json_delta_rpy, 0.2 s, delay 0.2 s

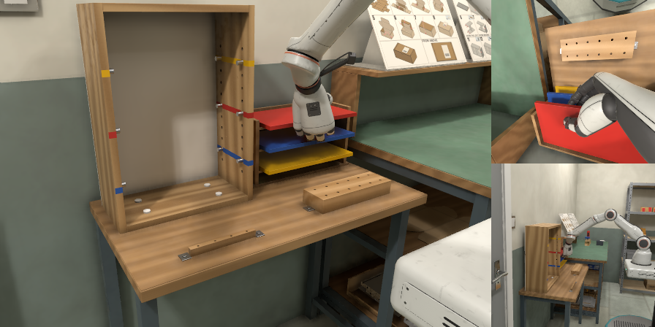R 807 -259 189, 68 -68 -28, -34 4 -94, 23, tips 22 44 177, 30 89 178, 5 88 178, -18 89 173, -39 92 155. Base. Camera -87 561 480, 80 -49 -35, -52 -85 0

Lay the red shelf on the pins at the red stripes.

{"arm": {"grip": 0.08, "thumb": {"thumb_x": -0.9, "thumb_y": 2.3, "thumb_z": 0.0}, "index": {"index_x": 0.0, "index_y": -1.3, "index_z": 0.0}, "middle": {"middle_x": 0.0, "middle_y": -3.0, "middle_z": 0.0}, "ring": {"ring_x": 0.0, "ring_y": -3.5, "ring_z": -0.5}, "little": {"little_x": -0.1, "little_y": -3.9, "little_z": 0.0}}}
